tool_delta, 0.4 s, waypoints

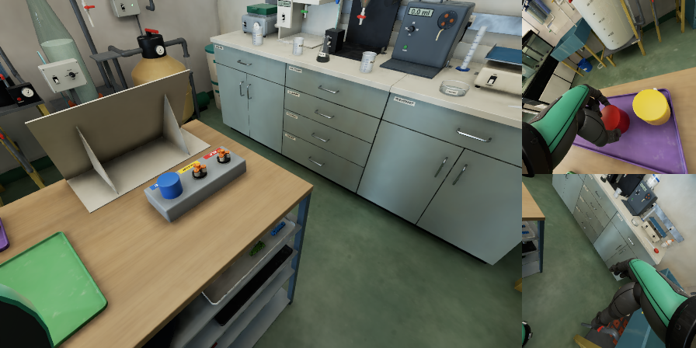R 413 274 163, 0 100 -1, 29 1 96, 96, tips 15 -12 123, 21 106 124, 4 106 125, -13 107 122, -28 104 102. L -744 483 309, -3 100 -1, 97 3 -25, 30, tips 15 -16 124, 16 -78 125, 6 -43 71, -10 -40 63, -21 -39 57. Base. Head 17 39. Camera 532, -1 66 75, 100 1 0

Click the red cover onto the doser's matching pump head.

R500500500t500500500 L501502487500500501485t501479496i501521496m500500495r500500495l500499497 B500500500
